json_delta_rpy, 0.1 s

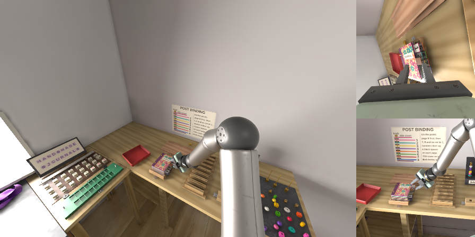R 596 98 105, 60 42 -68, -52 -43 -73, 34. Base. Camera 23 139 735, 88 -11 -46, -12 -99 0

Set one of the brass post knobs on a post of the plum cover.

{"arm": {"position": {"x": -0.6, "y": -0.9, "z": 2.0}, "rotation": {"roll": -3.4, "pitch": -0.7, "yaw": 0.1}}}
